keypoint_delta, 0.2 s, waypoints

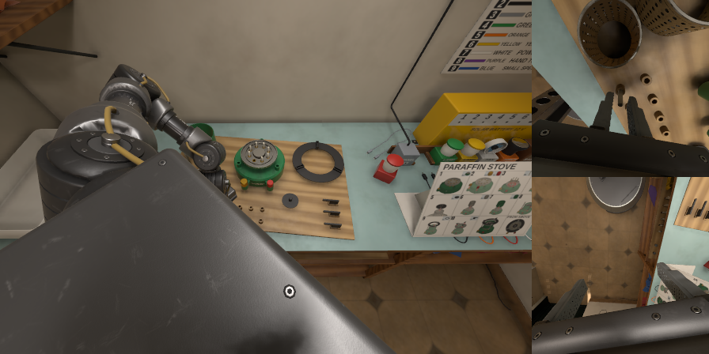R 423 336 -25, 0 100 0, -31 0 95, 110. L -153 712 328, 0 100 0, 68 0 73, 22. Base. Head 43 56. Camera 780, 0 83 56, 100 0 0

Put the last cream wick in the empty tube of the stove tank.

R500500500 L500501500484499483514499515 B500500500
